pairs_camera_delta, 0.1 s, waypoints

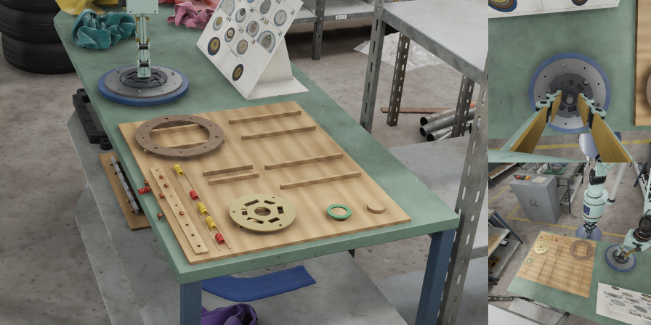R -276 -269 2148, -4 86 50, 16 50 -85, 45. Base. Camera 919, 4 -87 -50

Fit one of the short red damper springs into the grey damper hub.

position x=+6 y=-24 z=-33 | base forward=+0 left=+0 turn_left=+0.0
